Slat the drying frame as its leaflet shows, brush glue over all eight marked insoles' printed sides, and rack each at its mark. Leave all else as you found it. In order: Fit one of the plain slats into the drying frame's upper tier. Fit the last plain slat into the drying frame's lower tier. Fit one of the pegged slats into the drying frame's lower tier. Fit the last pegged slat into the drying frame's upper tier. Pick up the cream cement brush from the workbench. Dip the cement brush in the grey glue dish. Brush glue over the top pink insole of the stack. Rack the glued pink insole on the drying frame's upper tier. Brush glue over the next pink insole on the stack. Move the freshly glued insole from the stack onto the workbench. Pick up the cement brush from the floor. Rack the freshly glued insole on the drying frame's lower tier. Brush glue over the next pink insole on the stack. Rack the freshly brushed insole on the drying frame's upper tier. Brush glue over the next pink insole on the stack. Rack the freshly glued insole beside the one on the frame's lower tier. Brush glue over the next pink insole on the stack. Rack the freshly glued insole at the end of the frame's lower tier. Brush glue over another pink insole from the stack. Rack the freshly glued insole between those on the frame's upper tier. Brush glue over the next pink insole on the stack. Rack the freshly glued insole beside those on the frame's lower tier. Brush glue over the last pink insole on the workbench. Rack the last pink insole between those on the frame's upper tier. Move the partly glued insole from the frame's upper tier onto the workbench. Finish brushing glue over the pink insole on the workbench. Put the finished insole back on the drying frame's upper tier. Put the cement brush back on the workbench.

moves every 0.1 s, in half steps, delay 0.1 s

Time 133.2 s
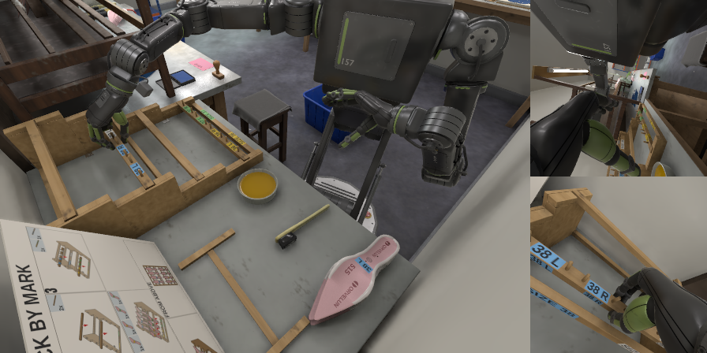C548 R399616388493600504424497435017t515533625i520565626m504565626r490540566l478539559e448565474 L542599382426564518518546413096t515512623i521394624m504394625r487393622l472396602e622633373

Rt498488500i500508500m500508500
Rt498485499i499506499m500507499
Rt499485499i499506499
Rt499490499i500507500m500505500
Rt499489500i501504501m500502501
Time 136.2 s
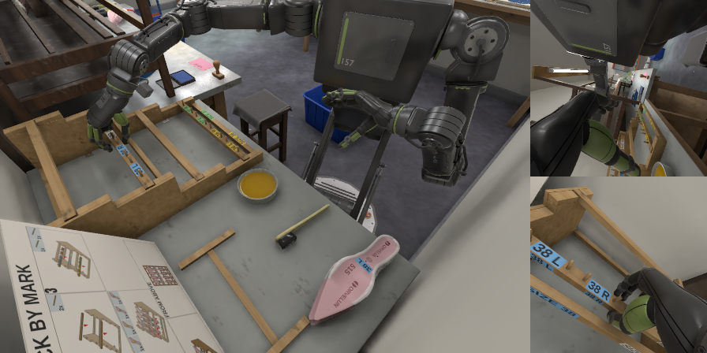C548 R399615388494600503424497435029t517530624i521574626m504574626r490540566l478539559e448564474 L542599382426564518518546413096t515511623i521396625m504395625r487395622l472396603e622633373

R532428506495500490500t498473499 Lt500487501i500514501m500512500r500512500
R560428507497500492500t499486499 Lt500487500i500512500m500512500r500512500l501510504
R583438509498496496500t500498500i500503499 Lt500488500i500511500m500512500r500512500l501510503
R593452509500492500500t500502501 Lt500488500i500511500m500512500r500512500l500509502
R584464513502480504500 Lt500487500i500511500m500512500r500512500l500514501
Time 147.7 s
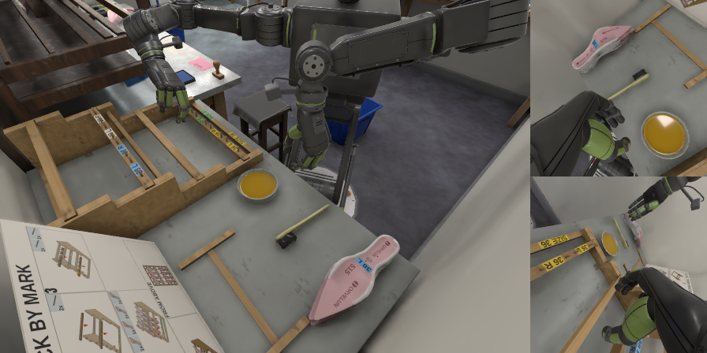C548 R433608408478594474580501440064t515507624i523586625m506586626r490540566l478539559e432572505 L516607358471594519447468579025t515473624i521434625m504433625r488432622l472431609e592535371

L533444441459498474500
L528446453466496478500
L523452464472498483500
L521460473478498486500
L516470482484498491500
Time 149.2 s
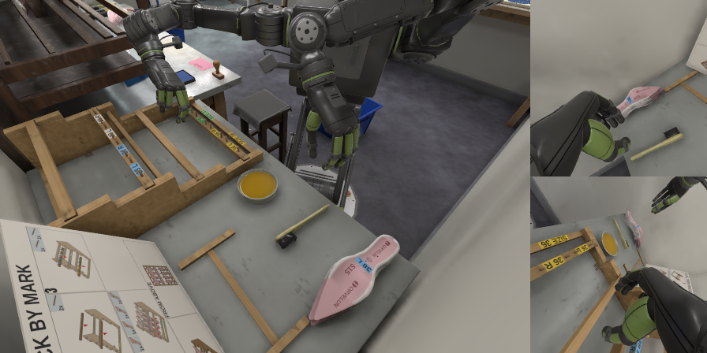C548 R433608408478594474580501440064t515507624i523586625m506586626r490540566l478539559e432572505 L525590342492598484442508581025t515473624i521434625m504433625r488432622l472431609e589525379

L503516503
L503538503
L502568501
L503588500e485554468
L503600500e485568463
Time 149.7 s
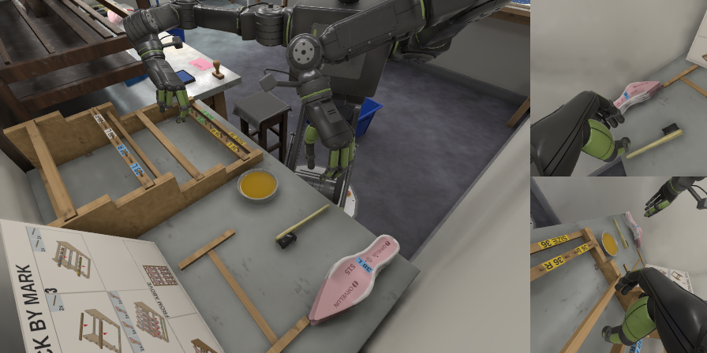C548 R433608408478594473580501440064t515507624i523586625m506586626r490540566l478539559e432572505 L525604342492598484442508581025t515473624i521434625m504433625r488432622l472431609e587532375

L503600500e486580461
L503596503497500500500e484574470
L503584503e484566478
L503558503e492550485
L503534503e499536489
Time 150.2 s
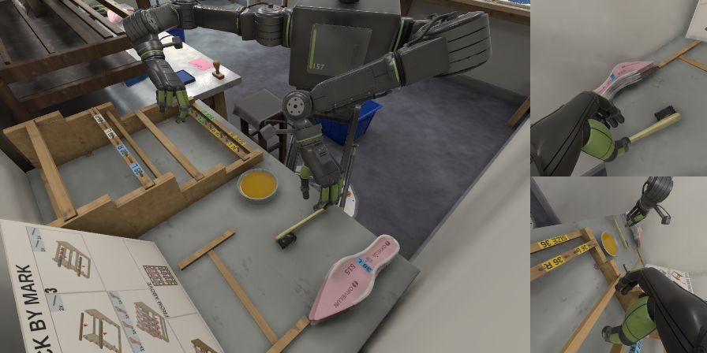C548 R433608408478594474580501440064t515507624i523586625m506586626r490540566l478539559e432572505 L525628342492598484442509581025t515473624i521434625m504433625r488432622l472431609e584550367

L503512500
L503502500
hold
hold
hold
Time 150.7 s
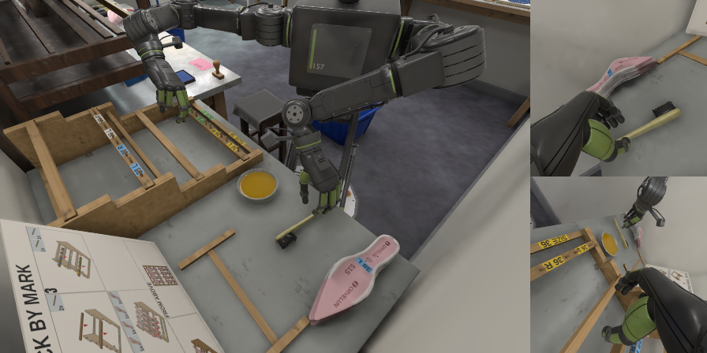C548 R433608408478594473580501440064t515507624i523586625m506586626r490540566l478539559e432572505 L525630342492598484442509581025t515473624i521434625m504433625r488432622l472431609e584553367

hold
hold
hold
hold
hold
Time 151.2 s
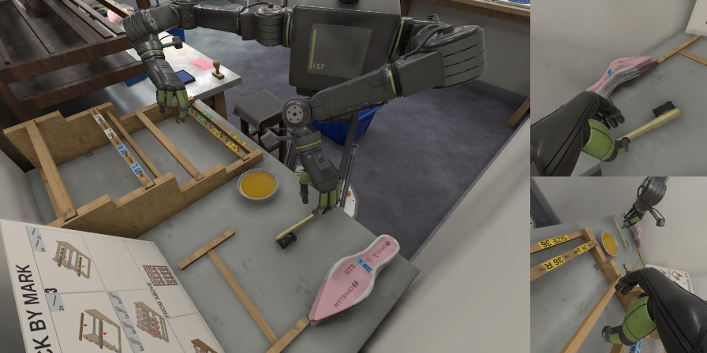C548 R433608408478594474580501440064t515507624i523586625m506586626r490540566l478539559e432572505 L525630342492598484442509581025t515473624i521434625m504433625r488432622l472431609e584553367

hold
hold
hold
hold
hold
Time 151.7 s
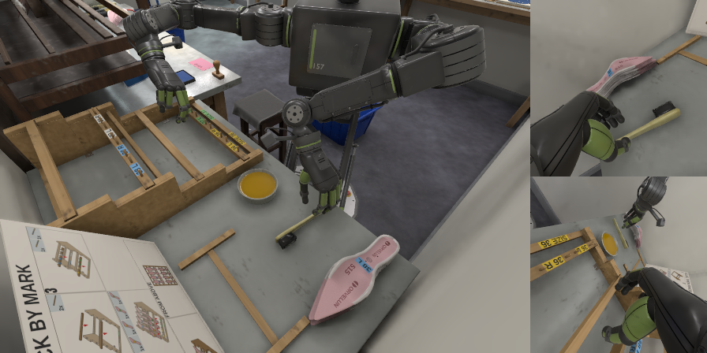C548 R433608408478594474580501440064t515507624i523586625m506586626r490540566l478539559e432572505 L525630342492598484442509581025t515473624i521434625m504433625r488432622l472431609e584553367

hold
hold
hold
hold
hold
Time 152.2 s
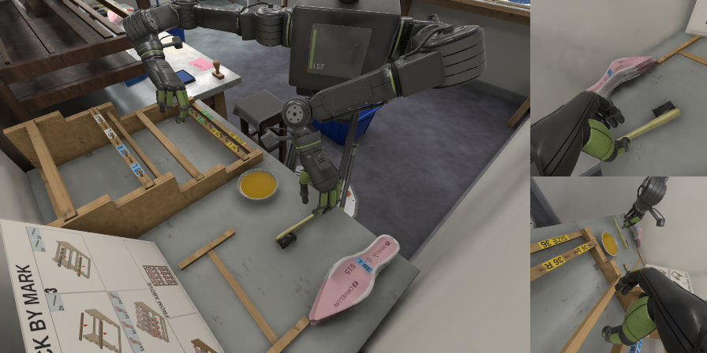C548 R433608408478594474580501440064t515507624i523586625m506586626r490540566l478539559e432572505 L525630342492598484442509581025t515473624i521434625m504433625r488432622l472431609e584553367

hold
hold
hold
hold
hold
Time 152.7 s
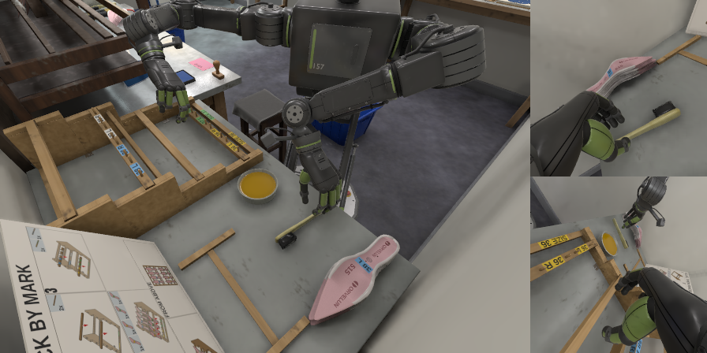C548 R433608408478594474580501440064t515507624i523586625m506586626r490540566l478539559e432572505 L525630342492598484442509581025t515473624i521434625m504433625r488432622l472431609e584553367

hold
hold
hold
hold
hold
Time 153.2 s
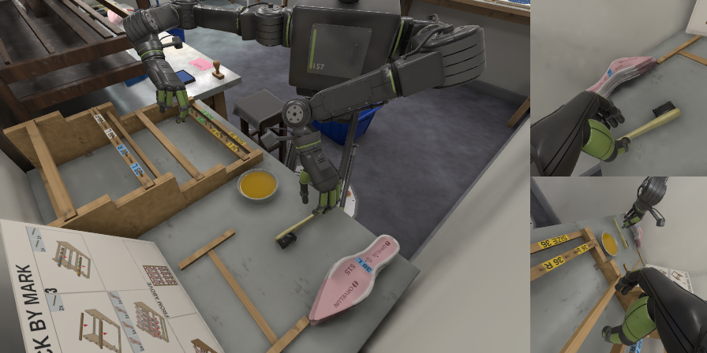C548 R433608408478594474580501440064t515507624i523586625m506586626r490540566l478539559e432572505 L525630342492598484442509581025t515473624i521434625m504433625r488432622l472431609e584553367

hold
hold
hold
hold
hold
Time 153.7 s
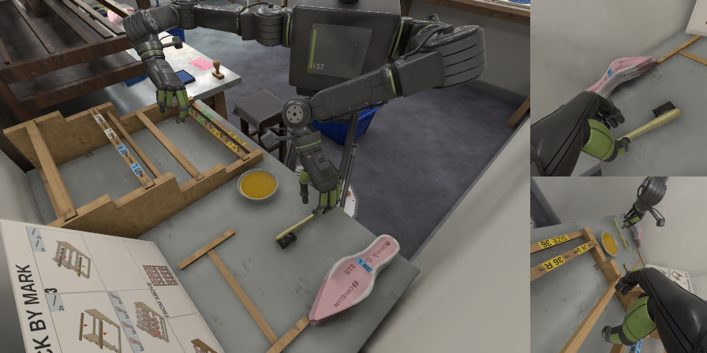C548 R433608408478594474580501440064t515507624i523586625m506586626r490540566l478539559e432572505 L525630342492598484442509581025t515473624i521434625m504433625r488432622l472431609e584553367

hold
hold
hold
hold
hold
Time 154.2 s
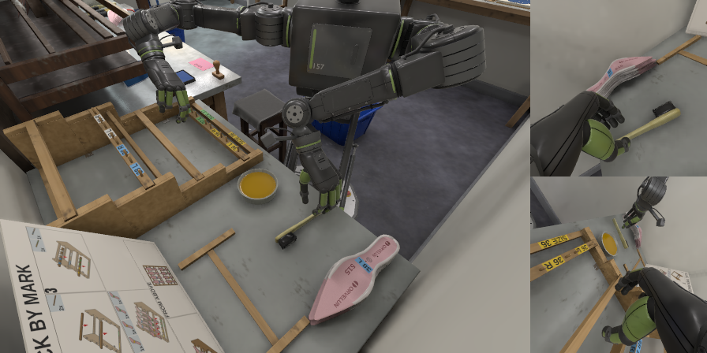C548 R433608408478594474580501440064t515507624i523586625m506586626r490540566l478539559e432572505 L525630342492598484442509581025t515473624i521434625m504433625r488432622l472431609e584553367

hold
hold
hold
hold
hold
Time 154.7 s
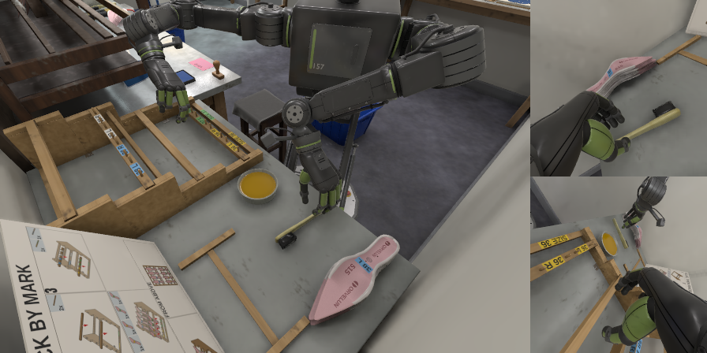C548 R433608408478594474580501440064t515507624i523586625m506586626r490540566l478539559e432572505 L525630342492598484442509581025t515473624i521434625m504433625r488432622l472431609e584553367

hold
hold
hold
hold
hold
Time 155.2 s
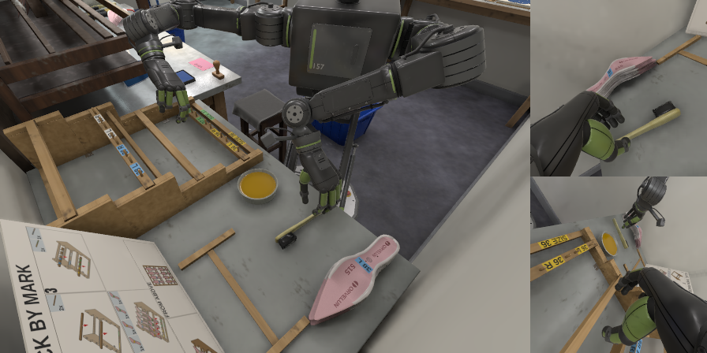C548 R433608408478594474580501440064t515507624i523586625m506586626r490540566l478539559e432572505 L525630342492598484442509581025t515473624i521434625m504433625r488432622l472431609e584553367

hold
hold
hold
hold
hold
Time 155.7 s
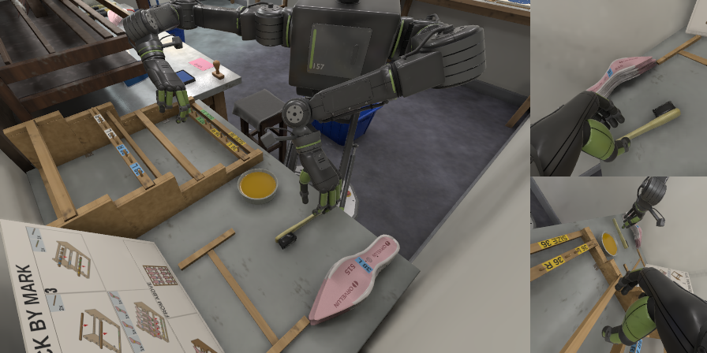C548 R433608408478594474580501440064t515507624i523586625m506586626r490540566l478539559e432572505 L525630342492598484442509581025t515473624i521434625m504433625r488432622l472431609e584553367

hold
hold
hold
hold
L500518494
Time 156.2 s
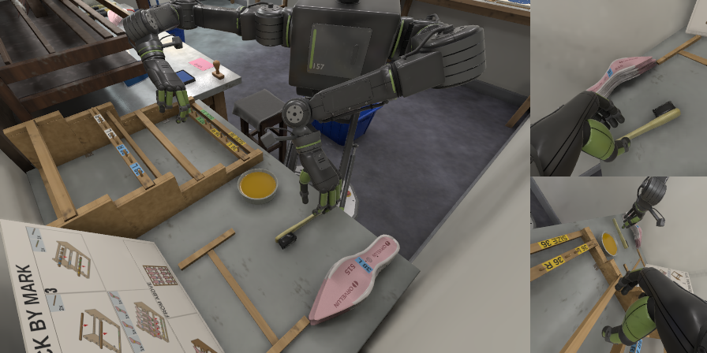C548 R433608408478594474580501440064t515507624i523586625m506586626r490540566l478539559e432572505 L525630342492598484442509581025t515473624i521434625m504433625r488432622l472431609e584553367

L496536489
L496542486e492542493
L496534489e497546492
L500520494e500532494
hold
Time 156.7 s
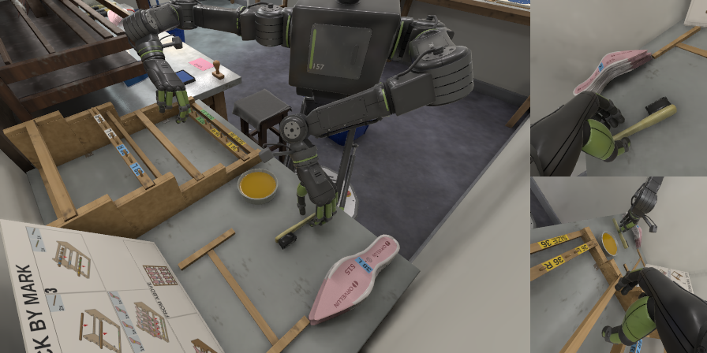C548 R433608408478594474580501440064t515507624i523586625m506586626r490540566l478539559e432572505 L524640339492598484442509581025t515473624i521434625m504433625r488432622l472431609e583562365

L503498500
hold
hold
hold
hold
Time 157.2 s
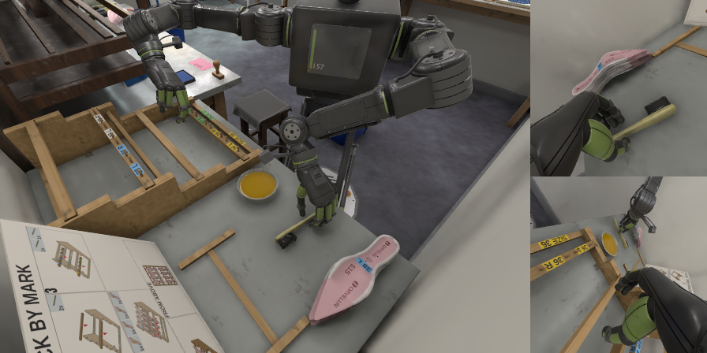C548 R433608408478594473580501440064t515507624i523586625m506586626r490540566l478539559e432572505 L524640339492598484442509581025t515473624i521434625m504433625r488432622l472431609e583562365

L502502501
L502506501
L502510501
L502510501
L503510503
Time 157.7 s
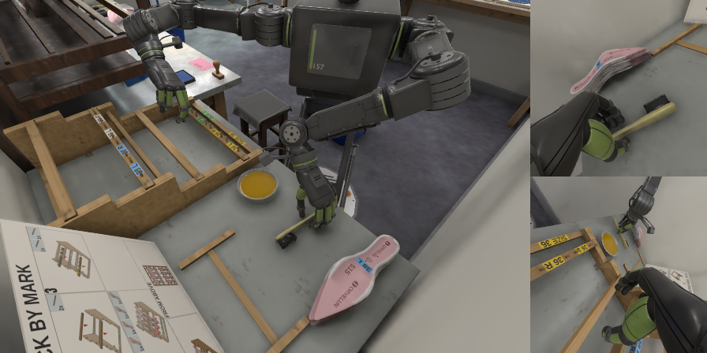C548 R433608408478594474580501440064t515507624i523586625m506586626r490540566l478539559e432572505 L524642339492598484442509581025t515473624i521434625m504433625r488432622l472431609e582564365

L503508503
L503498500
hold
Lt499501501
hold
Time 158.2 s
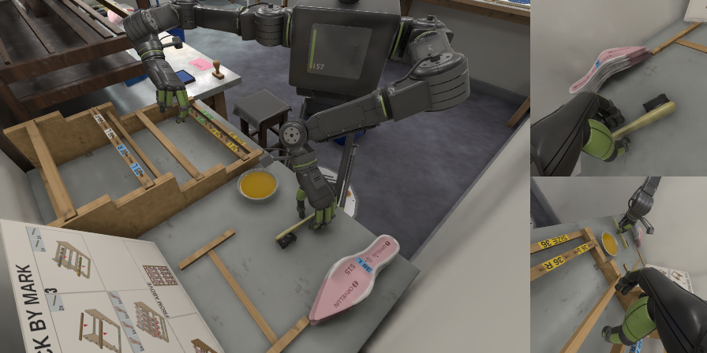C548 R433608408478594474580501440064t515507624i523586625m506586626r490540566l478539559e432572505 L524642339492598484442509581025t515473624i521434625m504433625r488432622l472431609e582564365

hold
hold
L503498503500498500500
hold
hold
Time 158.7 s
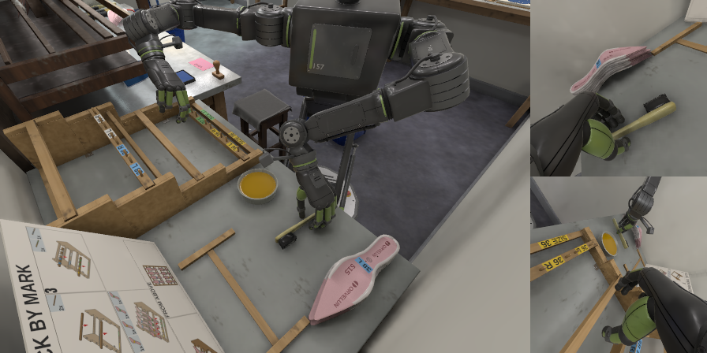C548 R433608408478594474580501440064t515507624i523586625m506586626r490540566l478539559e432572505 L524642339492598484442509581024t515473625i521434625m504433625r488432622l472431609e582564365

hold
Lt500498500i501506500m500507500r500507501l500505500
Lt501486499
Li500506500m500507500r500508500
Li499506500r500505499
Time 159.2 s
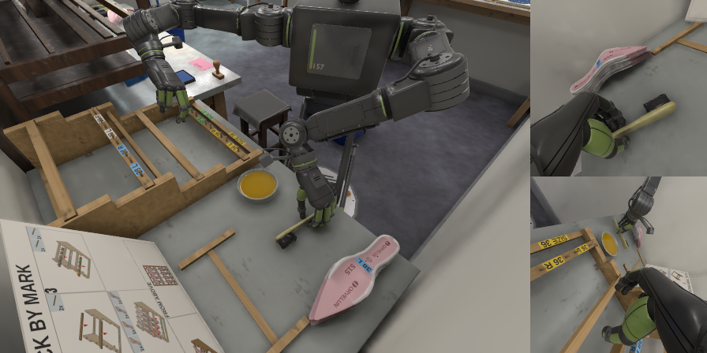C548 R433608408478594474580501440064t515507624i523586625m506586626r490540566l478539559e432572505 L524642339492598484442509581009t516463624i522439625m504440625r488439623l472435609e582564365

Li499506500
Lt500495500i500506500
Li500506499
Li500506499
Li500507499
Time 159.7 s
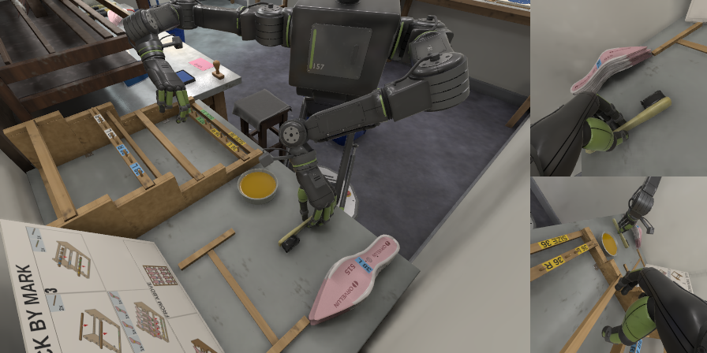C548 R433608408478594473580501440064t515507624i523586625m506586626r490540566l478539559e432572505 L524642339492598484442509581005t516461625i521442627m504441626r487442622l472436609e582564365

hold
hold
hold
hold
hold
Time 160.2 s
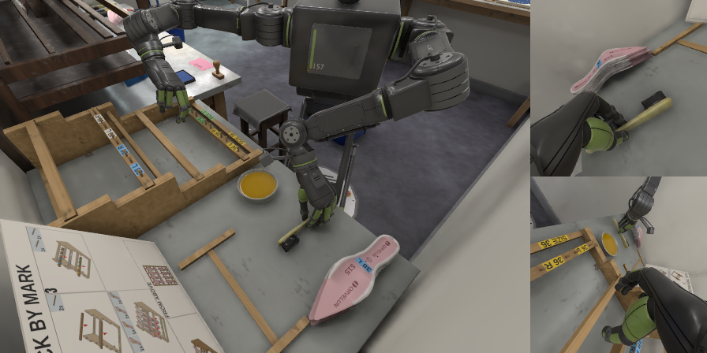C548 R433608408478594474580501440064t515507624i523586625m506586626r490540566l478539559e432572505 L524641339492598483441509581005t516462626i522443627m504441626r487442622l472436609e582563365

hold
hold
hold
hold
hold
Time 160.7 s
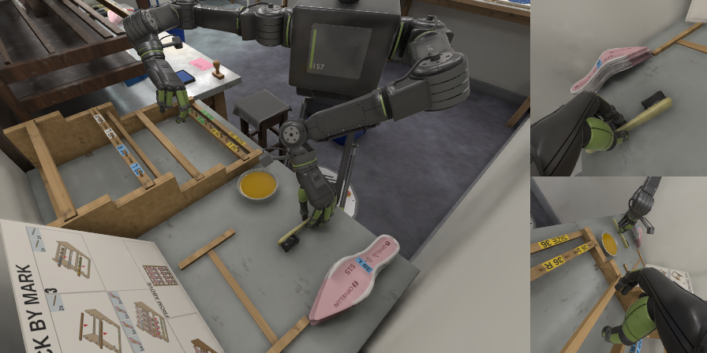C548 R433608408478594474580501440064t515507624i523586625m506586626r490540566l478539559e432572505 L524641339492598483441509581005t516462626i522443627m504441626r487442622l472436609e582563365

hold
hold
hold
hold
hold
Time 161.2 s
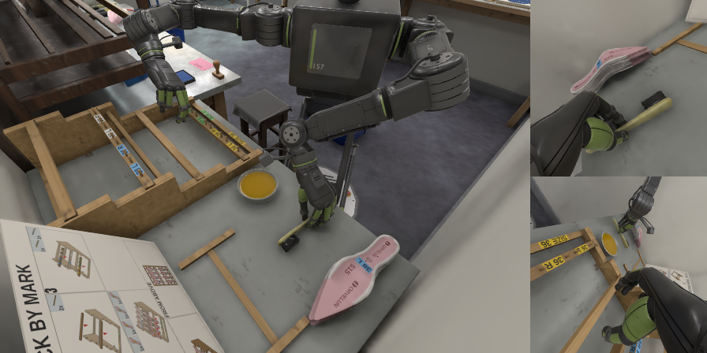C548 R433608408478594473580501440064t515507624i523586625m506586626r490540566l478539559e432572505 L524641339492598483441509581005t516462626i522443627m504441626r488442622l472436609e582563365

hold
hold
hold
hold
hold
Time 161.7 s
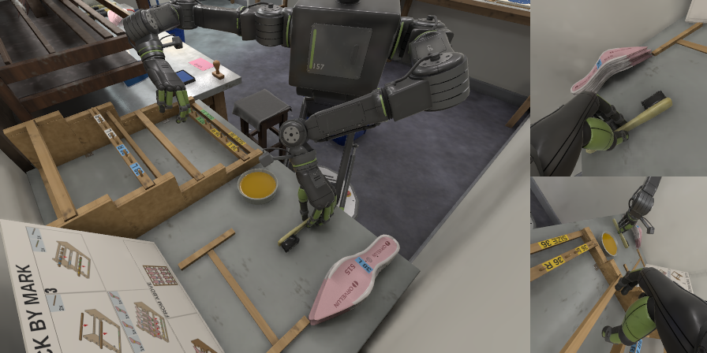C548 R433608408478594473580501440064t515507624i523586625m506586626r490540566l478539559e432572505 L524641339492598483441509581005t516462626i522443627m504441626r488442622l472436609e582563365

hold
hold
hold
hold
hold
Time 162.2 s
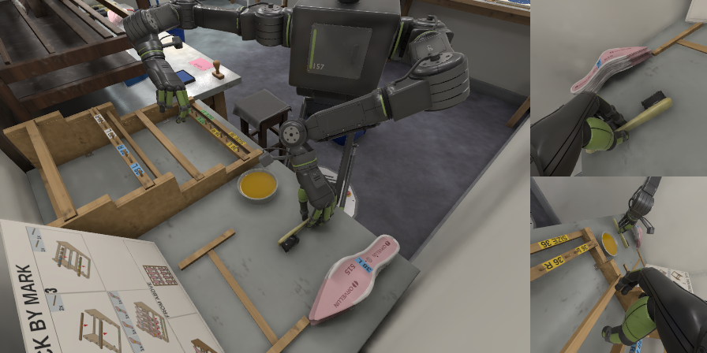C548 R433608408478594474580501440064t515507624i523586625m506586626r490540566l478539559e432572505 L524641339492598483441509581005t516462626i522443627m504441626r488442622l472436609e582563365

hold
hold
hold
hold
hold
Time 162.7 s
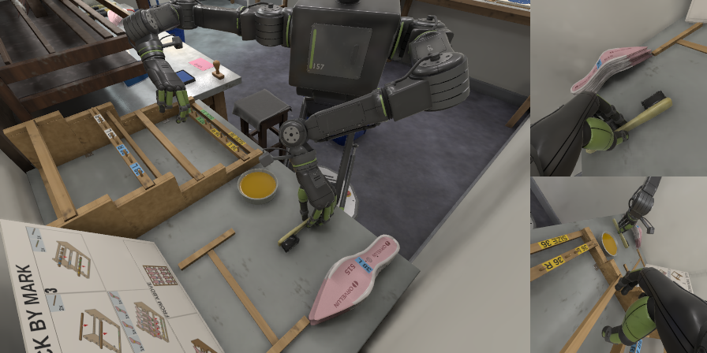C548 R433608408478594473580501440064t515507624i523586625m506586626r490540566l478539559e432572505 L524641339492598483441509581005t516462626i522443627m504441626r488442622l472436609e582563365

hold
hold
hold
hold
hold
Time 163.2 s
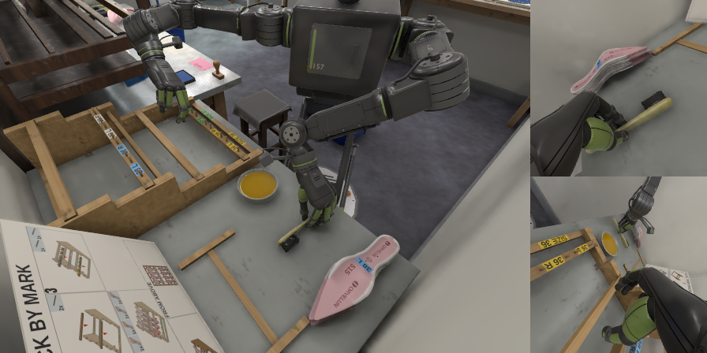C548 R433608408478594473580501440064t515507624i523586625m506586626r490540566l478539559e432572505 L524641339492598483441509581005t516462626i522443627m504441626r488442622l472436609e582563365

L502498501
hold
hold
hold
Lt499495497i499498500r500501500
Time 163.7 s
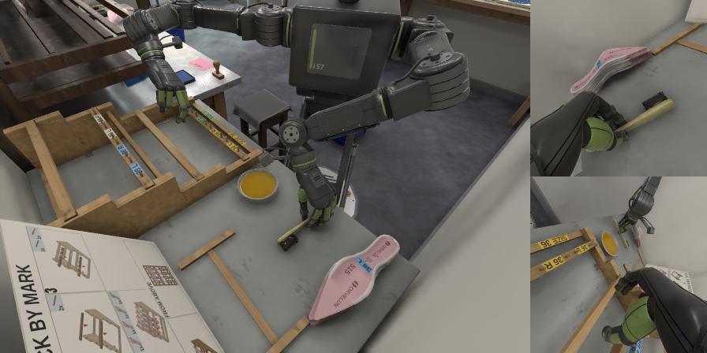C548 R433608408478594474580501440064t515507624i523586625m506586626r490540566l478539559e432572505 L524641339492598484442509581005t516462626i522443627m504441626r487442622l472436609e582563365

Lt498497497r500502500
Lt497499497
L503496500t498496496r500503499
Lt499493496i499500499m500501499
Lt500490497r500501498
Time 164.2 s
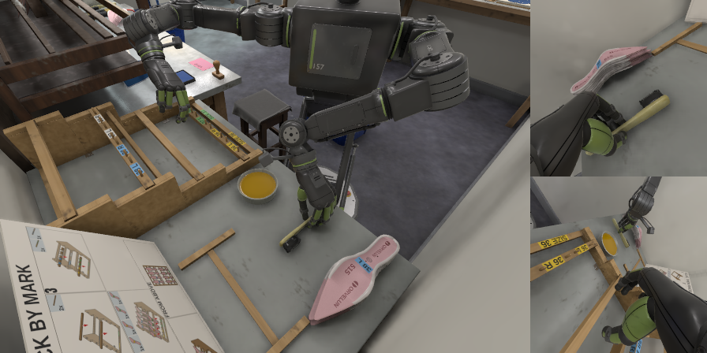C548 R433608408478594474580501440064t515507624i523586625m506586626r490540566l478539559e432572505 L524641339492598484442509581005t514460622i521440627m504441625r487444622l472436609e582563365

hold
hold
Lm500502500r500499502
Li499502499m500503500r501499502
Li499501499m500504500
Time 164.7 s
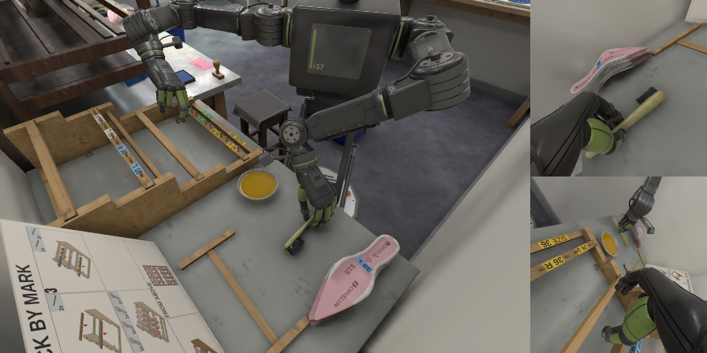C548 R433608408478594474580501440064t515507624i523586625m506586626r490540566l478539559e432572505 L524641339492598484442509581004t514458622i520437627m504440626r487442622l472436609e582563365

Lm500506499
Lm500507497
Lt497511502i500496500m500496499r500494499l500491500
Lt497517501i500494500m501493499
Lt498517501i500493500r500494499l500491500
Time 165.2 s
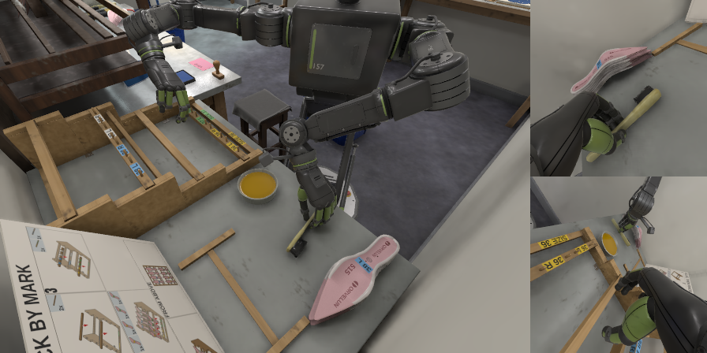C548 R433608408478594474580501440064t515507624i523586625m506586626r490540566l478539559e432572505 L524641339492598484442509581014t513465623i519433627m504438625r488438622l472429610e582563365

Lt498518500i501498500m501492500r499493500
Lt499508500m500495500
Lt499501500i501502499m500497500
Lt500496501
hold
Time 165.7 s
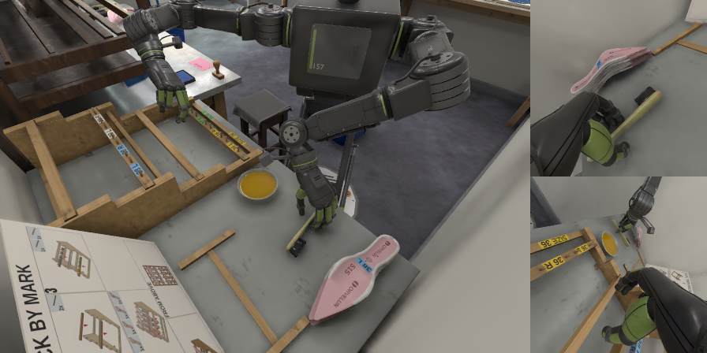C548 R433608408478594474580501440064t515507624i523586625m506586626r490540566l478539559e432572505 L524641339492598484442509581031t511477624i520432626m504431625r487431622l472425610e582563365

Lt500497501
Lt500498500
hold
hold
Lt501491500i501507500m500507500r500508500l500507500
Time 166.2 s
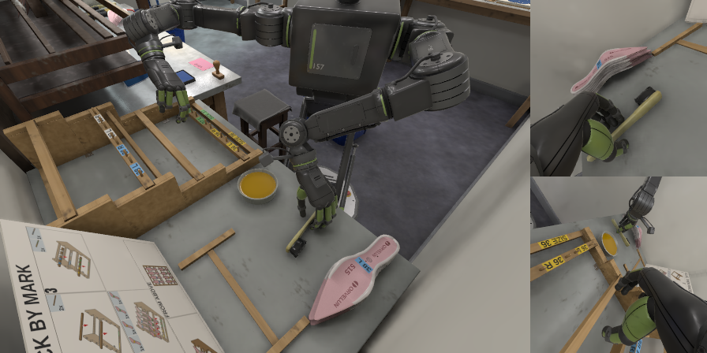C548 R433608408478594474580501440064t515507624i523586625m506586626r490540566l478539559e432572505 L524641339492598484442509581028t511474624i520432626m504431625r487431622l472425610e582563365

Lt502485500i501506501m499507501r500507501l500510500
Lt502485499i501506500m499507500r500507501
Li500506500m500506500r500506500
Li500506500m500504499
Lt501495499i500506500
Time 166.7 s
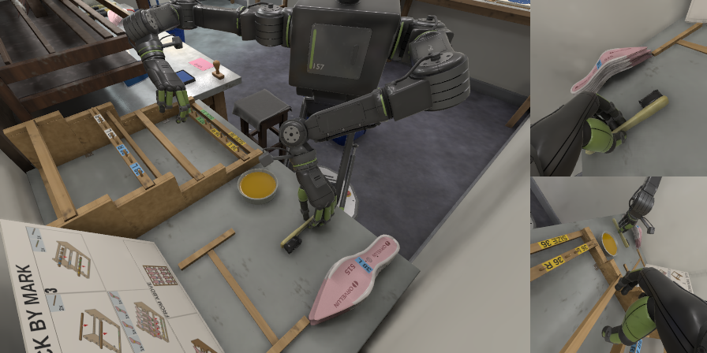C548 R433608408478594474580501440064t515507624i523586625m506586626r490540566l478539559e432572505 L524641339492598484442509581005t513460624i522440627m504440626r487441622l472435610e582563365

Lt502492498i500506500m500503499
Lt502490497i499509498m500504499r501502499
Lt502489496r501503498
Lt502489496m501505498r501504497
hold
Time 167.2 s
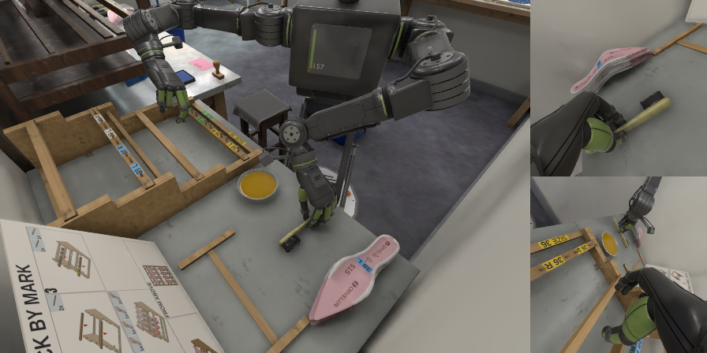C548 R433608408478594474580501440064t515507624i523586625m506586626r490540566l478539559e432572505 L524641339492598484442509581003t513460624i521442627m504442626r488443621l472435610e582563365

Lm501504497
hold
hold
L503474503
L502448504502500501500
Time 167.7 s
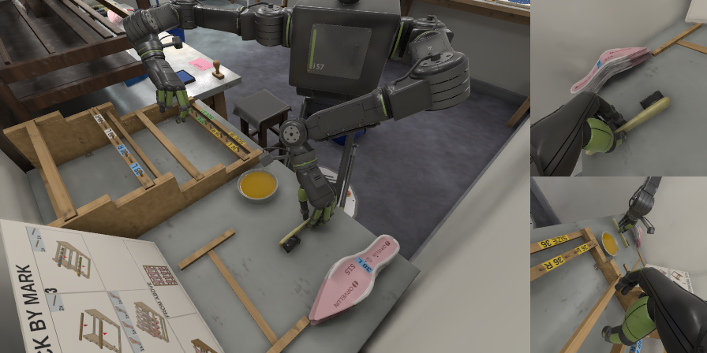C548 R433608408478594474580501440064t515507624i523586625m506586626r490540566l478539559e432572505 L524639339492598484442509581003t514461624i521442627m505443624r488444620l472435610e583562365

L495430512509494508500
L490426523517488514500
L488440532521486518500
L485458535524486521500
L485468535524484524500
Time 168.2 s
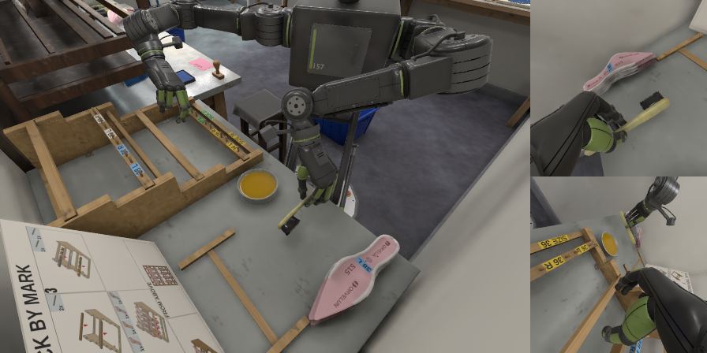C548 R433608408478594473580501440064t515507624i523586625m506586626r490540566l478539559e432572505 L521624346480598497434489574003t514461624i521442627m505443624r488444620l472435610e588555365

L487470534523484523500
L487472534524484521500
L485474535524484521500
L485476535524484521500
L487480536524484521500
